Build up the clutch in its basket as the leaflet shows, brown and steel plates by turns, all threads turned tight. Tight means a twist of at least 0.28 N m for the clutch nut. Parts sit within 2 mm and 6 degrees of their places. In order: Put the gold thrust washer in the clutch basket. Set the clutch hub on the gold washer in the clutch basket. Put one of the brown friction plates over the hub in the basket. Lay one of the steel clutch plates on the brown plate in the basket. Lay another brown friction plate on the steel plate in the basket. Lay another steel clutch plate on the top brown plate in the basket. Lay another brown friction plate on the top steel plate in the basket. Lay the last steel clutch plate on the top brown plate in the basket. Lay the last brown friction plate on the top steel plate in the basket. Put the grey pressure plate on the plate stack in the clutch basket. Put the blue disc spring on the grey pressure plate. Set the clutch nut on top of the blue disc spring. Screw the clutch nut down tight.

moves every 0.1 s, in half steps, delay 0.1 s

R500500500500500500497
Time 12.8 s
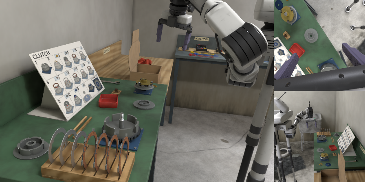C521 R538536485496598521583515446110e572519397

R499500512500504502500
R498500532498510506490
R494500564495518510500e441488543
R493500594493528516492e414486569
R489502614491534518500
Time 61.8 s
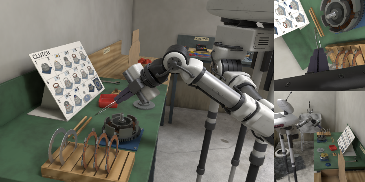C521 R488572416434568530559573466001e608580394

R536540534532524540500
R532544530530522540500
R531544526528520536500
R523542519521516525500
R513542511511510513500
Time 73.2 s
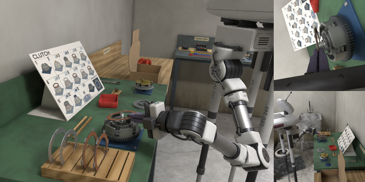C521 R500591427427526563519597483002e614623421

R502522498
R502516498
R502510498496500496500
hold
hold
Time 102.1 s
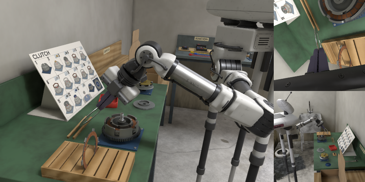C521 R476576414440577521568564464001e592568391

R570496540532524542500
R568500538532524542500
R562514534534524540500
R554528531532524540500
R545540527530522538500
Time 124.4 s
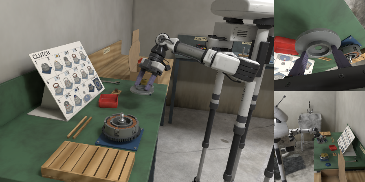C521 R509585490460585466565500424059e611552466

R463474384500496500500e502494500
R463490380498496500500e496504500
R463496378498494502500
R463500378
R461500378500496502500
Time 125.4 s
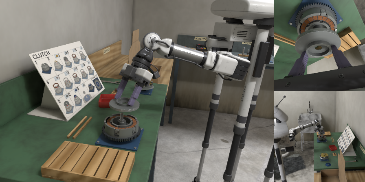C521 R491581433463586464570500429059e602551467

R498516496
hold
hold
R498514502
R494528502
R494540502e500528500
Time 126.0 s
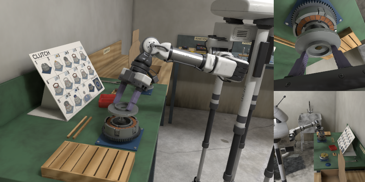C521 R491584432463585463570500429059e601552467

R498538502
R500534500
R500526500
R500524500
R500520500
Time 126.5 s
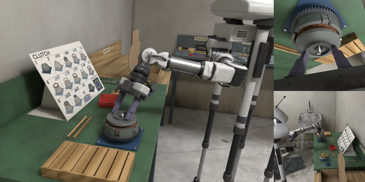C521 R490593432463585463570500429059e601558467

R502512500
hold
hold
hold
R500504500500498500510
R500504500500498500508
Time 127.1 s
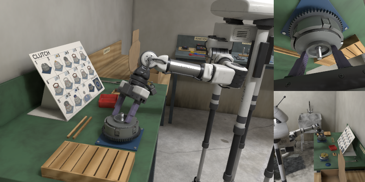C521 R490596432463585463570500429059e602559467

hold
hold
hold
hold
R500492500
R500470502
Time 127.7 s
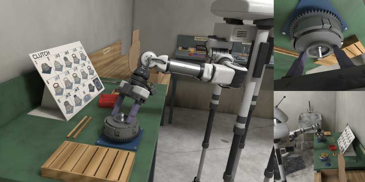C521 R490596432463585462571499429067e602559467

R504452506
R511448513
R513462513
R510482507
hold
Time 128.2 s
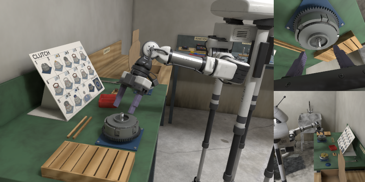C521 R492587434463585463571500430067e603554467

R500500500
hold
R500496500
R500480504500502500500
R501456512500504500503
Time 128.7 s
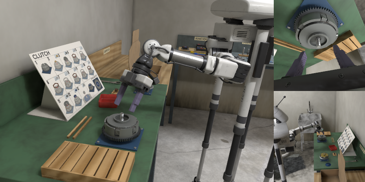C521 R492586434463585463571500429067e603554467

R504428532500504500500
R507416552500504500504e506466502
R509438585500506500500
R514472611500506500500
R515494627500506500500
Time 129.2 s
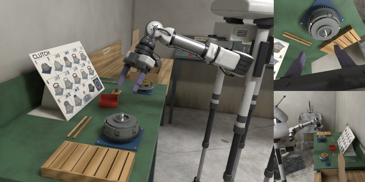C521 R493571445462585464568500427071e604546467

R517498629502506500500
R517502629502506500500
R517504629502506498504e486492503
R515502629500506498500e474494504
R515502629500506500505
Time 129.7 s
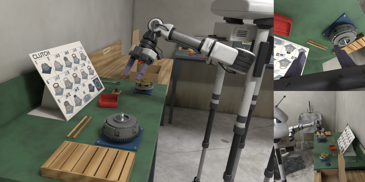C521 R498570480460585466564500423071e605544467

R516502631502506500500
R517502629502506498507
R515500629
R515500629500506500500e435478520
R517500629500506500500e438454528
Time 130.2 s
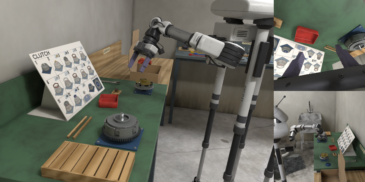C521 R503570512458585468561500421078e595539470

R517502629502506500503e438438538
R517502629502506498500e429442546
R517502629502506498500e417462551
R515502627500506498500e410468559
R515500627500506500500e410468569
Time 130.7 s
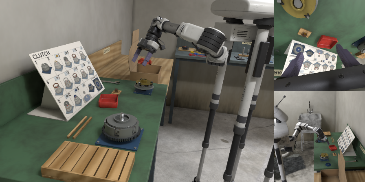C521 R507570545457585470557500418081e577527480

R517502629500506500500e409470577
R517510627502506500503
R515532619502506500500
R512558605500506500500
R507588581500506500500
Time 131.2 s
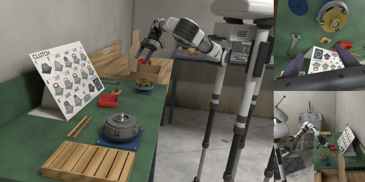C521 R511574576455585472553500415081e555520500

R505608556502506498500e443544547
R504618534502506498500e454558531
R503614524502506500500e462558526
R503590516500504500500e473544518
R502562508
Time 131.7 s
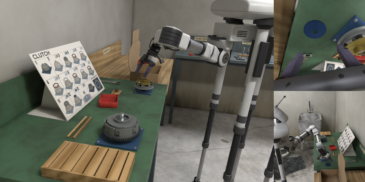C521 R513601587454585475548500413084e541530512

R500530502
hold
R500500500
hold
hold
R498516498
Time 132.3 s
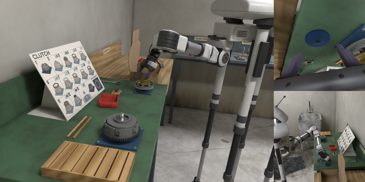C521 R513607588454585475548500412084e539534514

R498532498500500500495
R498538498
R500532498
R502520500
hold
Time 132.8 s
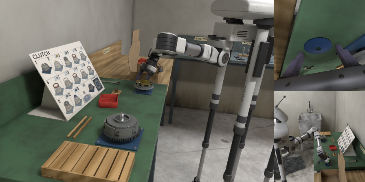C521 R513613587454585475548500412079e538537514

hold
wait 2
R500504500500500498495
hold
hold
R502504500500500498495
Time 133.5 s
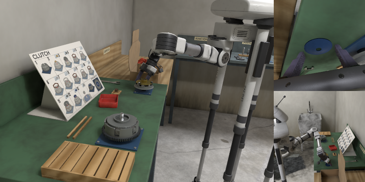C521 R512613588454585475548500412075e537537515

hold
R500504500500500500495
hold
R500504500500500498495
hold
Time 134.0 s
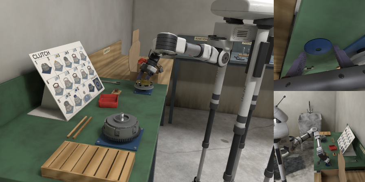C521 R513613588454585474548500412064e537537515

R500504500500500500495
R500504500500500500500
hold
R500492500
R500472498
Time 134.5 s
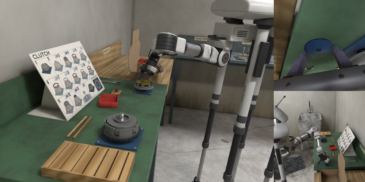C521 R513613588454585475548500412063e537537515

R498436494
R499404486500498500500e527454476
R497382478500496500500e538446468
R498374474500494500500e542444468
R496376464e548446465
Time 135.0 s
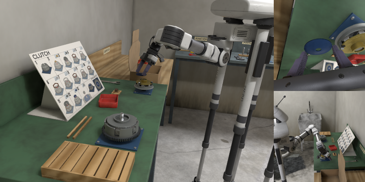C521 R512593585455585474549500413063e543529510

R495382450500494500500e555454457
R490400427500494500500e563470444
R486426403500494500500e572492430
R483454385498494502500
R481478375498494502500
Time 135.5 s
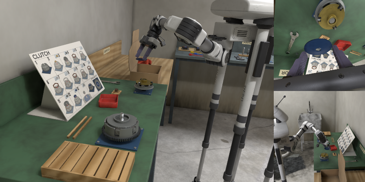C521 R510568567456586472554500416063e557520497

R479492371500494500500
R479500371500494500500
R481500371500494500500
R481500371498494502500
R481500371500494500500
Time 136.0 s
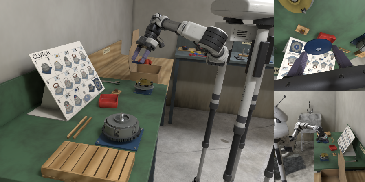C521 R504566535458586470558500418063e579526479

R481500371500494500500
R481500371500494500500e562534472
R481500371498496502500
R481500371498496502500
R481498371498494502500
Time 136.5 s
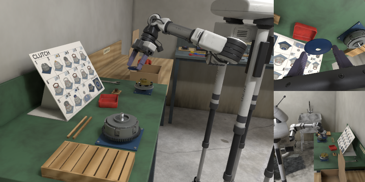C521 R499567502459585468561500421063e597534471

R481498371500494500500
R479500371500494500500
R481500371500494500500e510520495
R481500371
R481498373500496502500
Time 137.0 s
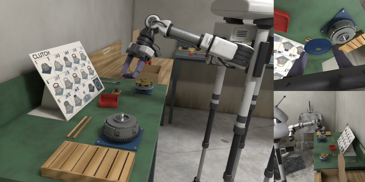C521 R494567470461586467565500424063e604539469

R479498373498494502500
R479508375498494502500
R481522379498494500500
R486550401500494500500
R488580435500494502500
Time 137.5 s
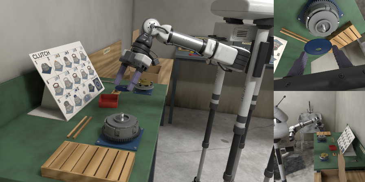C521 R490570438462586465568500427063e601542468

R492592467
R497576490e500544494
R498546500500498500500
hold
hold
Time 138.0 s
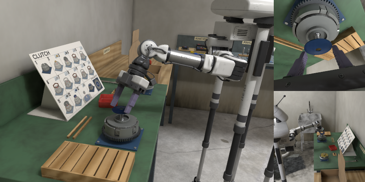C521 R488587431463585464570500429063e600551467

hold
hold
R504506500
R506514502
R506518502
R502514502
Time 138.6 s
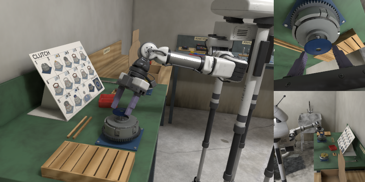C521 R489589432463585464570500429063e600552467

R502512500
R500510500
R500512500
R500514500
R500514500
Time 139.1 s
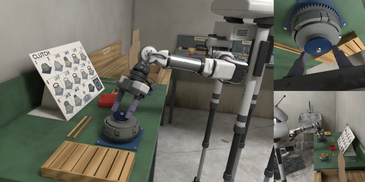C521 R489592432463585464570500429063e601554467

R500512500
hold
hold
hold
R500502500500500500510
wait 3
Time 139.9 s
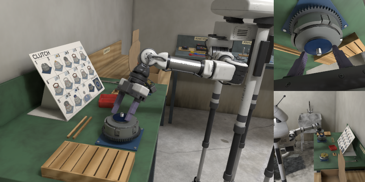C521 R489594432463585463570500429063e601555467

hold
hold
R500488500
R502472502
R506460506
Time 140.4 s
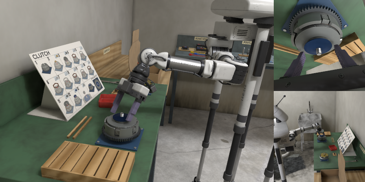C521 R489593432463585464570500429073e601555467

R511460511
R513472513
hold
R502498502
hold
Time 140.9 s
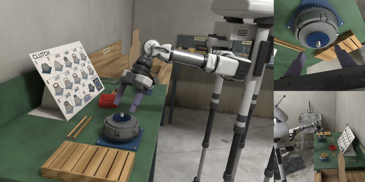C521 R492586434463585463570500429073e603551467

hold
R497484512498500500495
R492468526498498500500
R483462557498496502500
R475472583498494502500e480484505
